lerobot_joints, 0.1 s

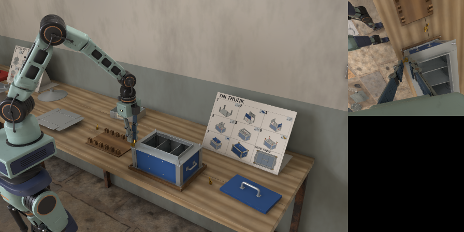R joints 56 28 20 112 -15 41 67, 375 -289 177, 0 -1 -100, 100 -7 0, 20. Torso joints 440. Base. Camera -611 -1253 972, 72 53 -45, 58 -81 -3
{"j1.pos": 56.0, "j2.pos": 28.4, "j3.pos": 19.8, "j4.pos": 112.1, "j5.pos": -14.7, "j6.pos": 41.5, "j7.pos": 66.7, "grip.pos": 14, "t1.pos": 440.1, "forward.pos": 0.0, "left.pos": 0.0, "turn_left.pos": 0.0}

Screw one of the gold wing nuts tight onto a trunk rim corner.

{"j1.pos": 61.9, "j2.pos": 29.7, "j3.pos": 27.0, "j4.pos": 112.1, "j5.pos": -19.7, "j6.pos": 42.5, "j7.pos": 45.4, "grip.pos": 14, "t1.pos": 440.7, "forward.pos": 0.1, "left.pos": 0.0, "turn_left.pos": 0.0}
